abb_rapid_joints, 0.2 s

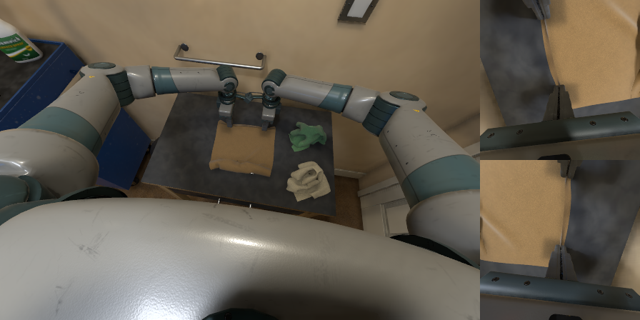R joints 66 16 -91 82 67 -79 -21, 611 -31 774, 1 0 -100, 100 -2 1, 2. L joints 66 28 -92 89 68 -77 -27, 606 134 774, 1 0 -100, -100 2 -1, 2. Torso joints 768. Base. Camera 117 10 1470, 41 6 -91, 15 -99 0
T_ROB_R: MoveAbsJ [65.9,16.0,-91.3,81.6,67.5,-78.7,-20.6], vmax, fine, tool0;
T_ROB_R: g_MoveTo 1.9;
T_ROB_L: MoveAbsJ [66.1,28.0,-91.9,89.2,68.1,-76.7,-27.0], vmax, fine, tool0;
T_ROB_L: g_MoveTo 1.9;
Set_torso [768.3];
Set_base [0.0,0.0,0.0];

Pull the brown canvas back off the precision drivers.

T_ROB_R: MoveAbsJ [67.3,17.2,-90.4,86.3,68.8,-81.6,-18.0], vmax, fine, tool0;
T_ROB_R: g_MoveTo 2.2;
T_ROB_L: MoveAbsJ [67.8,29.3,-91.3,93.2,69.4,-79.5,-25.4], vmax, fine, tool0;
T_ROB_L: g_MoveTo 2.4;
Set_base [0.1,0.0,0.0];
